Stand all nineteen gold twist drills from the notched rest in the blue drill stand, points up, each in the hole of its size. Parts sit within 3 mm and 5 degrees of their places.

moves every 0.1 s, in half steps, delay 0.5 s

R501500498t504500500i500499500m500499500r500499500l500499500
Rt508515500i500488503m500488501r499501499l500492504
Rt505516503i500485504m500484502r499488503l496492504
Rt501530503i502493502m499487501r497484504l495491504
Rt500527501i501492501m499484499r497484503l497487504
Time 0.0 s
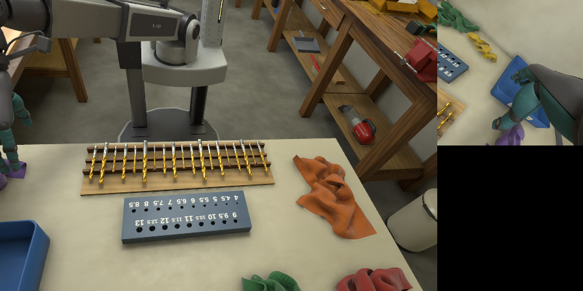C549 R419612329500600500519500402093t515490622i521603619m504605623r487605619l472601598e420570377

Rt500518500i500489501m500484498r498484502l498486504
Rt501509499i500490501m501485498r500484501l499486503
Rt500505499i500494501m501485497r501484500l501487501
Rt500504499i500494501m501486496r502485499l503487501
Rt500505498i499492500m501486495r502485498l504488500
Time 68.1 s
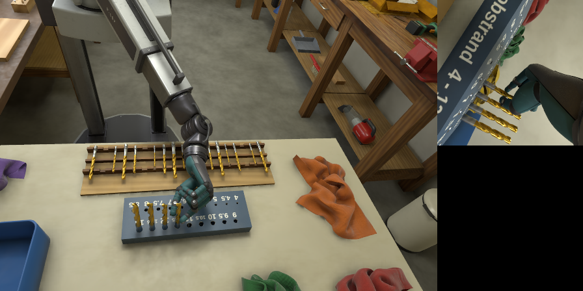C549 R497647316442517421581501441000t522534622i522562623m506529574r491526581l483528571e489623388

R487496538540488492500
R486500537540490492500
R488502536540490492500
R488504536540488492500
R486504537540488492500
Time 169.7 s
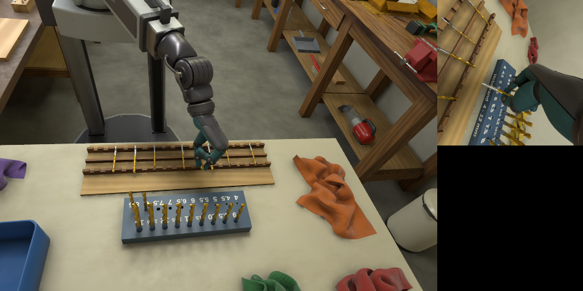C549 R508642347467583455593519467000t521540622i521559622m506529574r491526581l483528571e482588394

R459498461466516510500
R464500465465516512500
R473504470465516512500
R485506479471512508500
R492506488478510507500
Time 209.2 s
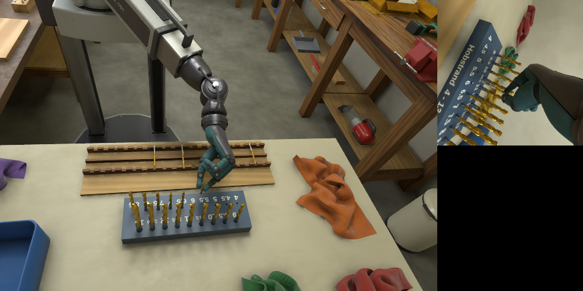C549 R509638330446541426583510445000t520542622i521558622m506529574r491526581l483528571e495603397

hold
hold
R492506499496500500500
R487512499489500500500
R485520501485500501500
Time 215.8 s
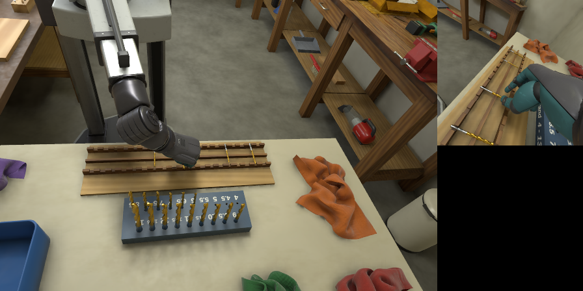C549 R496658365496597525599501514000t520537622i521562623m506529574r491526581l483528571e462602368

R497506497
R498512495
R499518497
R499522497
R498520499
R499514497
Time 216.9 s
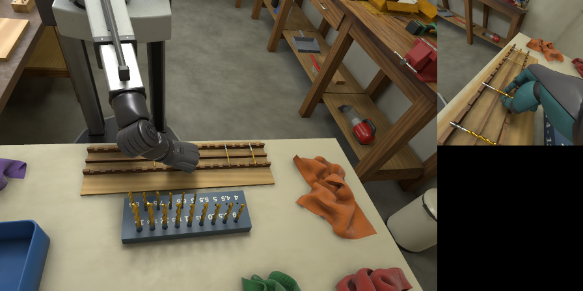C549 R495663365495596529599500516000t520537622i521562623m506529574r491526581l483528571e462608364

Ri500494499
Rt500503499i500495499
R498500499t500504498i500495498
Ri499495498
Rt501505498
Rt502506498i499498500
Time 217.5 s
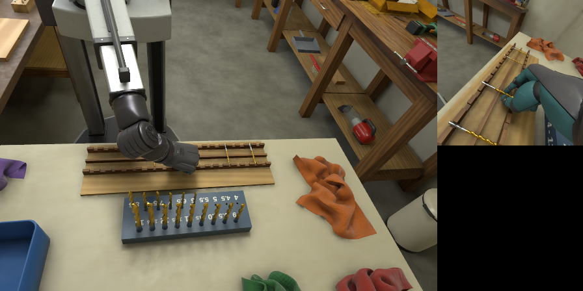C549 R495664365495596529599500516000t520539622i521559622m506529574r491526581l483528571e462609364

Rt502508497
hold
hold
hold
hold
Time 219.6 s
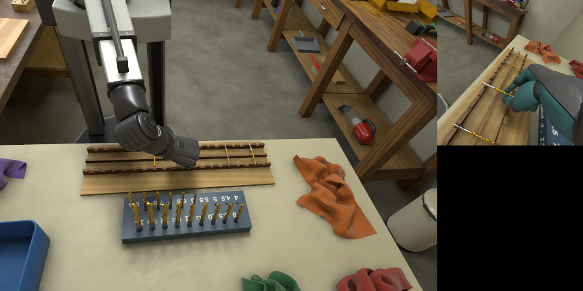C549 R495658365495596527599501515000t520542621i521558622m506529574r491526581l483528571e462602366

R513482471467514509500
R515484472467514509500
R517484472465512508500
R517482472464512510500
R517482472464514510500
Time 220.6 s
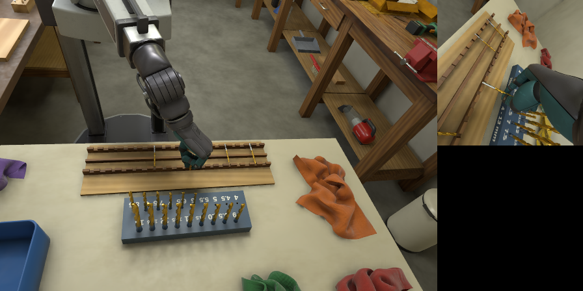C549 R501649350479594473597518486000t521542621i521558622m506529574r491526581l483528571e471590385

R522484476466512510500
R522486476464512510500
R525488475464514510500
R526488476465514508500
R525490475465514508500
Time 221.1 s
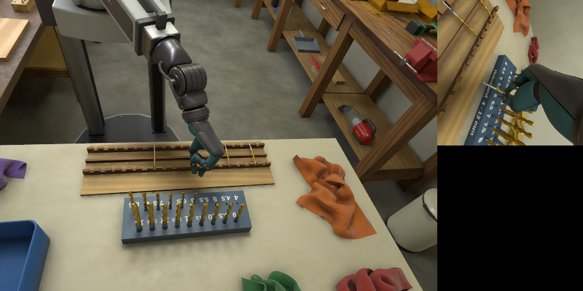C549 R506644343467579449593518468000t521542621i521558622m506529574r491526581l483528571e481591393

R519494477464514510500
R514498480466514510500
R509502487471510508500
R505504491478506507500
R500504494488504504500
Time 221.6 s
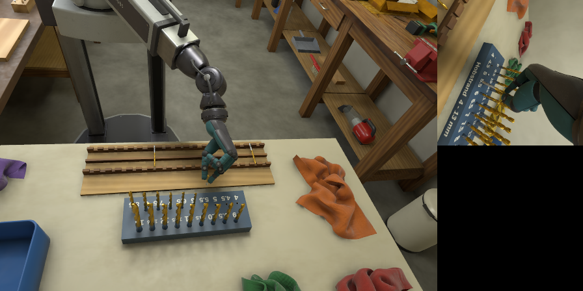C549 R512639337454558432587513452000t521542621i521558622m506529574r491526581l483528571e493597398

R499500497496502500500
hold
hold
R493504495499500502500
R488510493497500501500
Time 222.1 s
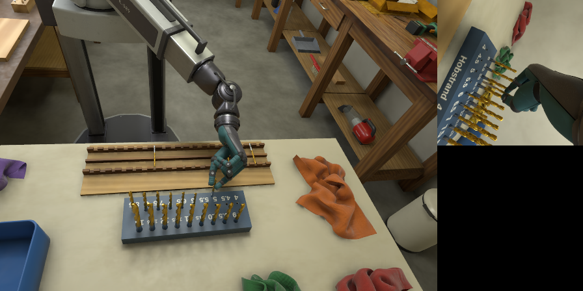C549 R516638332444534425581505441000t521542621i521558622m506529574r491526581l483528571e503607400

R484520492496500500500
R484528492496500500500
R488530493497500501500
R493528497
R496518499
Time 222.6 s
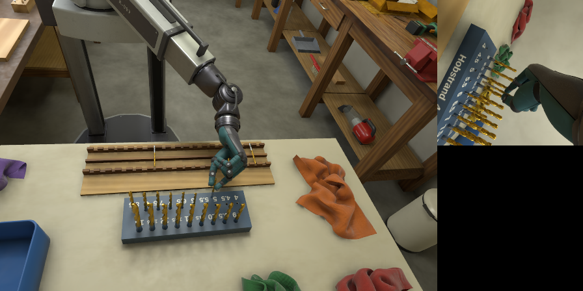C549 R515638332443532425580504441000t521542621i521558622m506529574r491526581l483528571e503608400

R499512497500500500500
R499506497
hold
hold
R499506497
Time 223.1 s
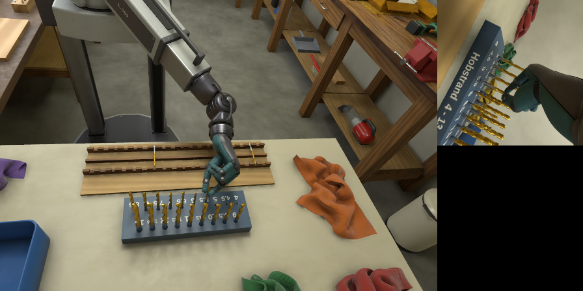C549 R512645331442529424580503441000t521542621i521558622m506529574r491526581l483528571e501615400

R499514497502500501500
R499520497
R499522497
R499518497
R499512497
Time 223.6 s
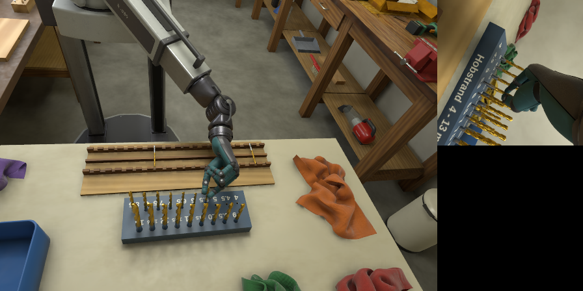C549 R512646331442529424580503440000t521542621i521558622m506529574r491526581l483528571e501617400

hold
R498502499
hold
hold
Rt501494501i500503501
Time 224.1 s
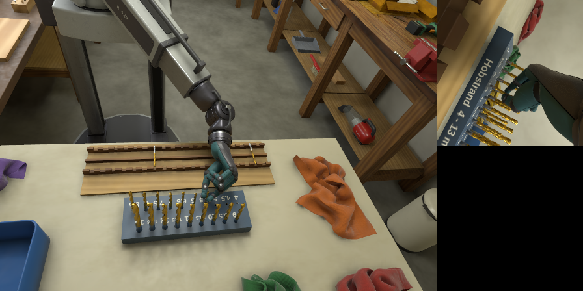C549 R513651331442529424580504441000t521542621i521558622m506529574r491526581l483528571e502620399

Rt502493501i500504501
Rt502493501
Rt500497500
Rt498501500i500499500
Ri500499500
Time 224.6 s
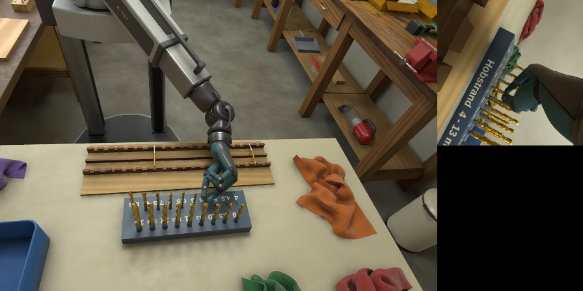C549 R512651331442529424580503441000t521541621i521558622m506529574r491526581l483528571e502621399

Rt498502500
hold
hold
hold
R503498503
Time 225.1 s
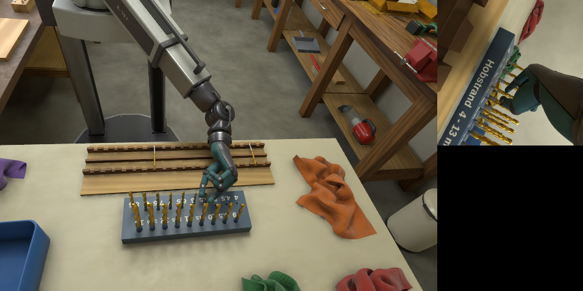C549 R513651331442529424580504441000t521535622i521562623m506529574r491526581l483528571e502621399

R507494509503500499500
R517486517510498497500
R523482524519494496500
R530482529526490493500
R532486527531488491500
R535488526534486490500
R535490526536486490500
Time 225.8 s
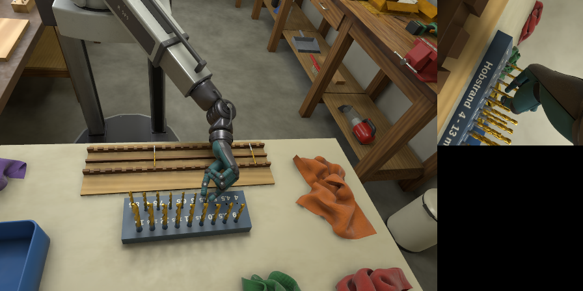C549 R514651332442531424580504441000t520537622i521561622m506529574r491526581l483528571e502620400

R534494528536486490500
R532496527536486490500
R533496526536486490500
R534498528537486488500
R534500528537486488500
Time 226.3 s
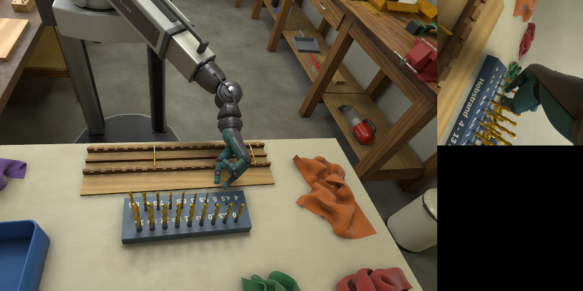C549 R523648340452553430586513451000t520537622i521561622m506529574r491526581l483528571e504607402

R532500529536486490500
R530502529536486490500
R530504529538486491500
R530506529536488490500
R529506530536488490500
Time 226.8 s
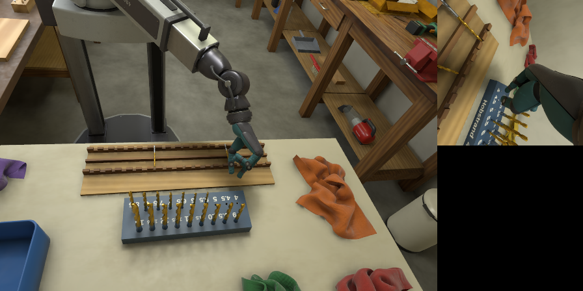C549 R533648349466577446593518467000t520537622i521561622m506529574r491526581l483528571e505596399

R526508533538486491500
R526510533538486491500
R524514533538486491500
R521518534538486489500
R517522532538488489500
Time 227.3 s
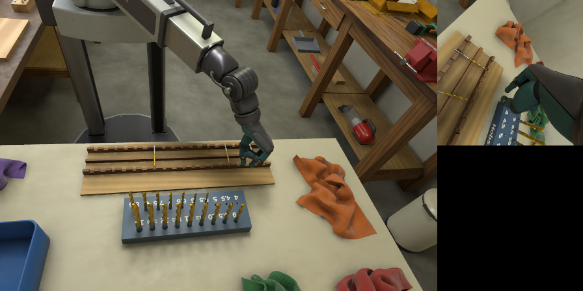C549 R542649358478592469597518484000t520537622i521561622m506529574r491526581l483528571e507591392

R512526530536488490500
R507530522535486492500
R501528513535486492500
R499524504531490493500
R497516497524492494500
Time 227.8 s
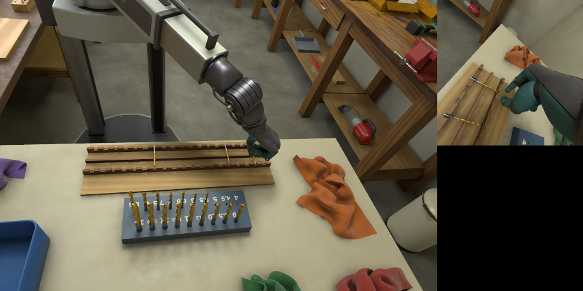C549 R549652368489599498599511502000t520537622i521561622m506529574r491526581l483528571e509593383

R497508497514494497500
hold
hold
R497506497
R498512495
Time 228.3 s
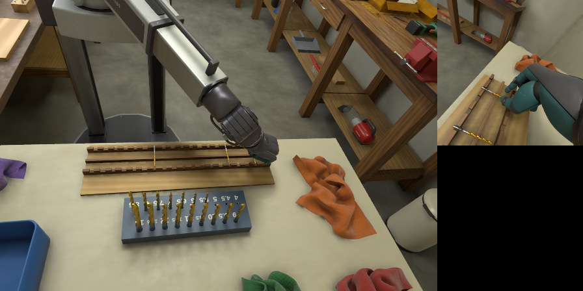C549 R551658374495597523599502513000t520537622i521561622m506529574r491526581l483528571e510603373

R498520495
R499522497
R499520497
R498512499
R498506499
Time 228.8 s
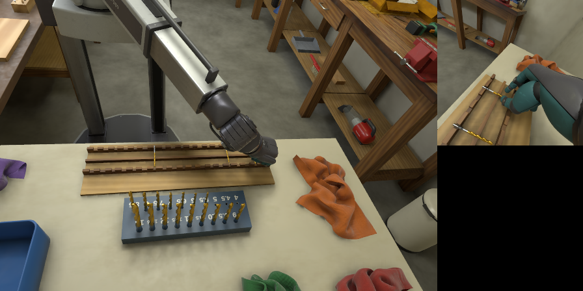C549 R551660374495596529599500516000t520537622i521561622m506529574r491526581l483528571e510605369

hold
hold
hold
Rt500505500i500494499
hold
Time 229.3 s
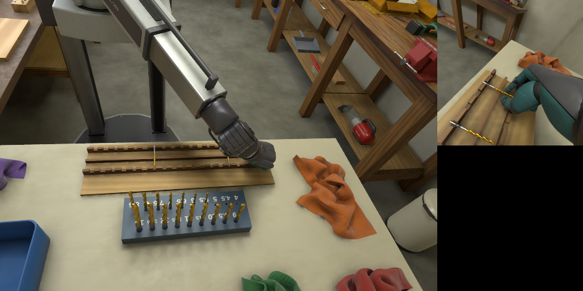C549 R550664373495596529599500516000t520537622i521561622m506529574r491526581l483528571e510610369

Ri500494499
Rt500503499i500496499
Rt500502499i500495499
Rt500501499i500494499
hold
Rt501501499
Rt501502499
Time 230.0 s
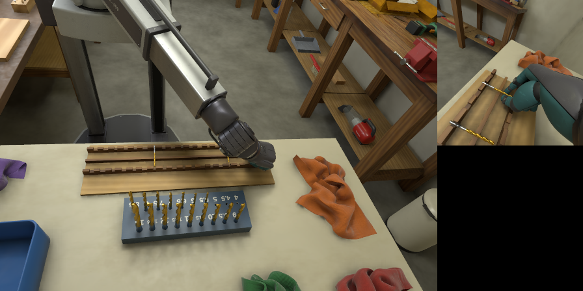C549 R551665373495596529599500516000t520540623i521557622m506529574r491526581l483528571e510610369

hold
hold
hold
hold
R501496498
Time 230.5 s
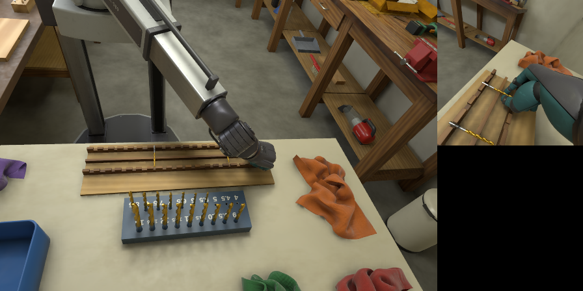C549 R551665373495596529599500516000t520539622i521555621m506529574r491526581l483528571e510610369

R501492498
R498484499
R498478499
R498474499
R499474497
R499482497
R498492499
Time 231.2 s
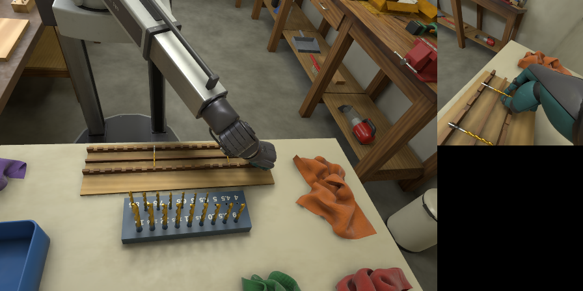C549 R551664373495596529599500516000t520538622i521555621m506529574r491526581l483528571e511609369

hold
hold
R498492499492504503500
R496484499481508505500
R490476492474510507500
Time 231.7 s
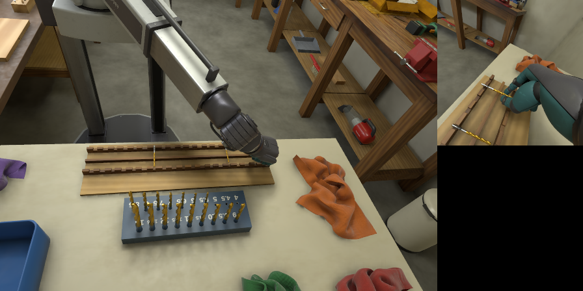C549 R551658373495596529599500516000t520538622i521554621m506529574r491526581l483528571e510604369

R483470483469512507500
R480470475465514508500
R477472470465514508500
R476474467465514508500
R474478467466514510500
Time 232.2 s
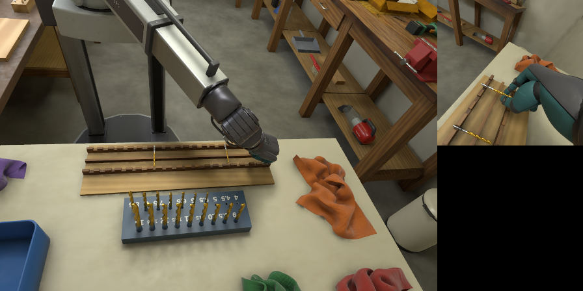C549 R550657373494597523599503513000t520538622i521554621m506529574r491526581l483528571e510601372

R476480467466514510500
R476480467465514508500
R474482467465514508500
R474484467464514510500
R477486465464514510500
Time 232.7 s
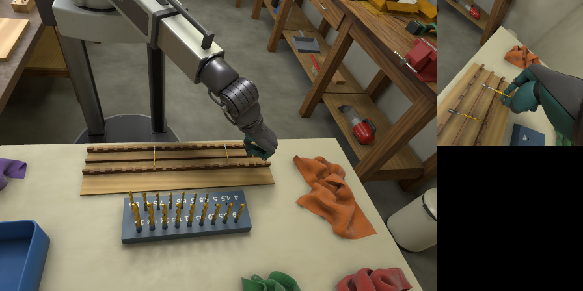C549 R545650366488599495599512499000t520538622i521554621m506529574r491526581l483528571e507591382

R477486465466514510500
R475488465466514510500
R475488465464514510500
R475488465465514508500
R475490465465514508500
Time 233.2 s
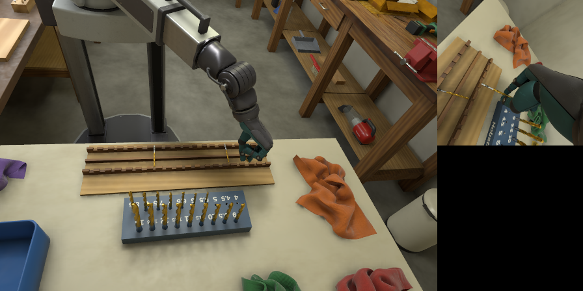C549 R539645357478592467597517482000t520538622i521554621m506529574r491526581l483528571e505588391

R476492463466514510500
R476494461466514510500
R478494462464514510500
R478498464464514510500
R481502467464516510500
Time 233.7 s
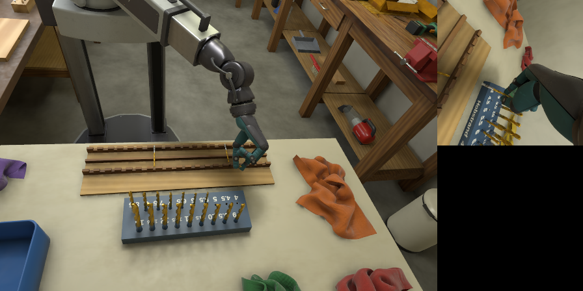C549 R532640347465576445592516465000t520538622i521554621m506529574r491526581l483528571e505590397

R487504473467514509500
R492504482471512508500
R495506490478508507500
R498504495488504504500
hold
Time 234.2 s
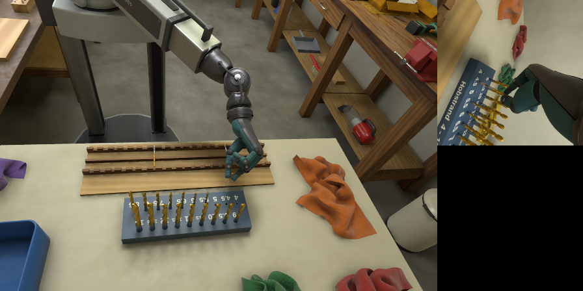C549 R526638337452553430586510450000t520538622i521554621m506529574r491526581l483528571e507598400

R499500497
hold
R497502497
R491504495497500501500
R486510492496500500500
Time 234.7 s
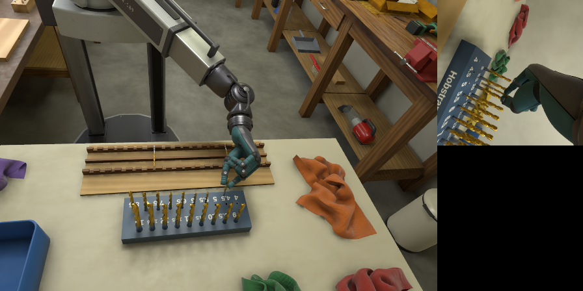C549 R524638333443533425581503441000t520538622i521554621m506529574r491526581l483528571e511608400

R482520491493500502500
R482528491493500502500
R488532493
R493528495497500501500
R497522497
R499512497
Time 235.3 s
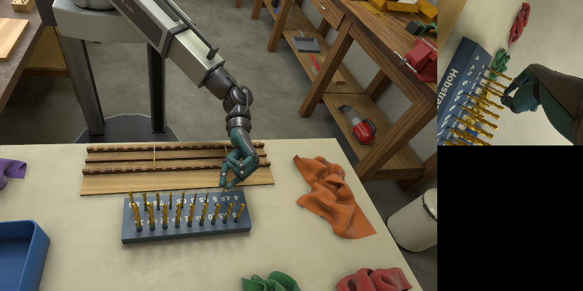C549 R523639332443532424580502441000t520538622i521554621m506529574r491526581l483528571e510610400

R499506497
hold
hold
hold
R498508499
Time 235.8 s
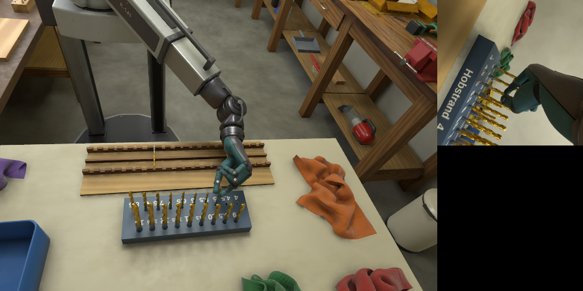C549 R520646331443528423580501441000t520538622i521554621m506529574r491526581l483528571e508617400

R499514497499500502500
R499520497
R501522498
R500518500
R498510499
R498506499
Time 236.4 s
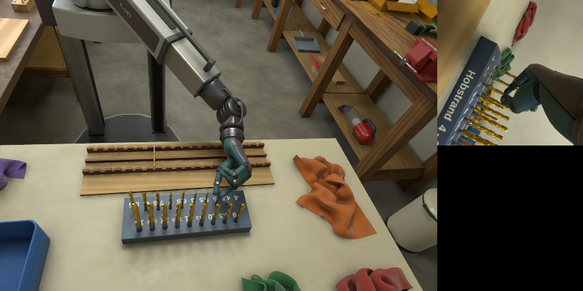C549 R520647331443528423580501441000t520538622i521554621m506529574r491526581l483528571e508619400

R499502497
hold
hold
Rt501498500i500504501
Rt502497500i499504501
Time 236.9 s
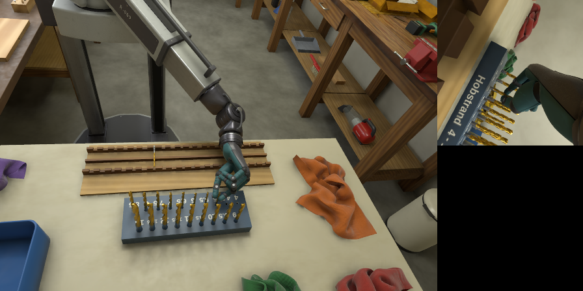C549 R521651331443527423580501441000t520538622i521554621m506529574r491526581l483528571e509623400

Rt502496500
Rt500499500i500504501
Rt499501500
Rt498502500
hold
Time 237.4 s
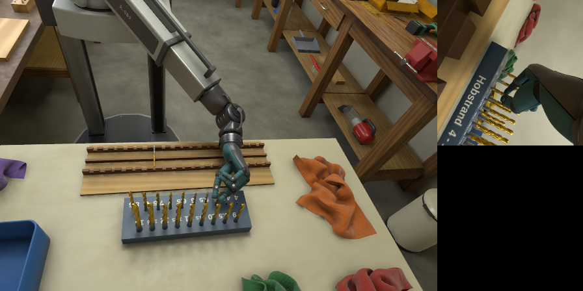C549 R521652331443527423580501441000t520537623i521555621m506529574r491526581l483528571e509623399

Rt499501500
hold
hold
R500498504
R505494510503500499500
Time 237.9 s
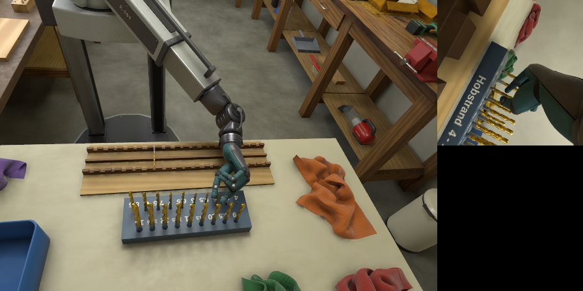C549 R521652331443527423580501441000t521535623i521560622m506529574r491526581l483528571e509623399

R505486521510496497500
R500480528519492495500
R483480528526490493500
R468484522533488491500
R461488517536486490500
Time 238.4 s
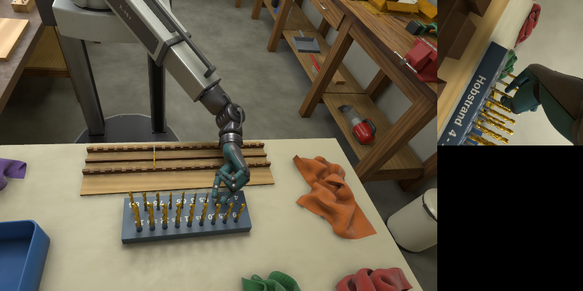C549 R521652331443527423580501441000t520536623i521561622m506529574r491526581l483528571e509623400

R457492516536486490500
R458494514536486490500
R457496511536486490500
R458496509536486490500
R456498509535486492500
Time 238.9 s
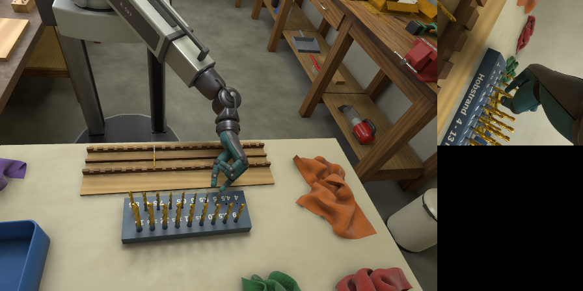C549 R519648338449543425584508447000t520536623i521561622m506529574r491526581l483528571e502611403

R456498509535486492500
R454500508536486490500
R453500510538486491500
R451502511538486491500
R450504513536486490500
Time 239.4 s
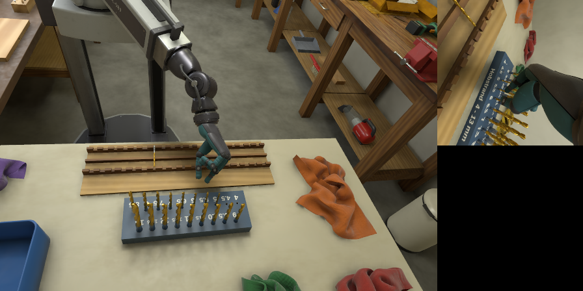C549 R509648343463569438591515462000t520536623i521561622m506529574r491526581l483528571e485598399

R449504515536486490500
R448506518538486491500
R445508520537486493500
R444512523537486493500
R446516524537486493500
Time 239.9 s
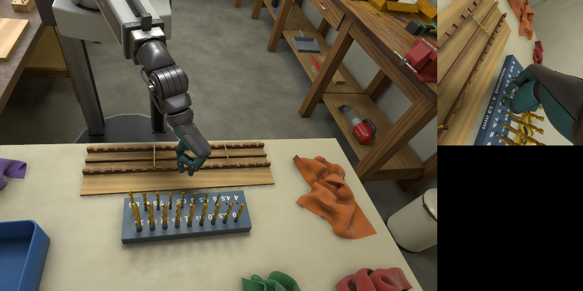C549 R497648346475588459596517479000t520536623i521561622m506529574r491526581l483528571e470591390

R449522526538486491500
R456528526537486493500
R466532521539486494500
R479532515537488493500
R490526509532490495500
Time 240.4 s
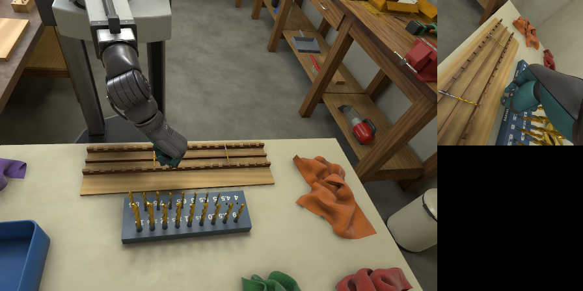C549 R484650353487598486599513496000t520536623i521561622m506529574r491526581l483528571e455591379

R495518507523492496500
R497510503513494499500
hold
R498500499502500501500
hold
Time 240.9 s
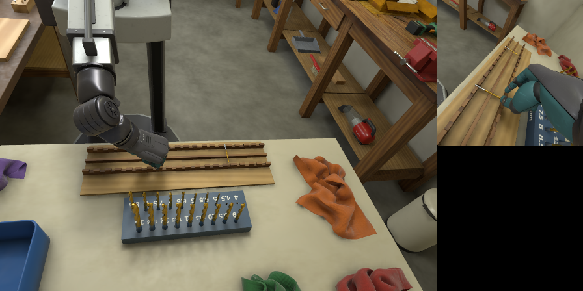C549 R475656360495598517599503511000t520536623i521561622m506529574r491526581l483528571e445599368

R499502497
R498506499
R500512500
R500520500
R498524499
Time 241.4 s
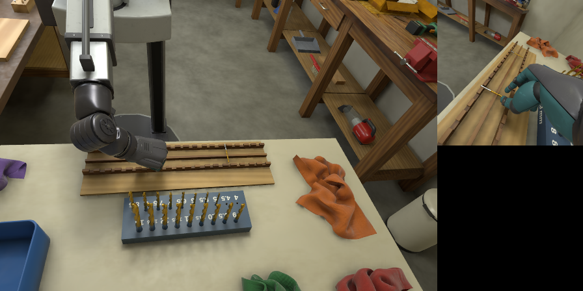C549 R474659361496596527599500516000t520536623i521561622m506529574r491526581l483528571e445603363

R498520499
R499514497
hold
hold
hold
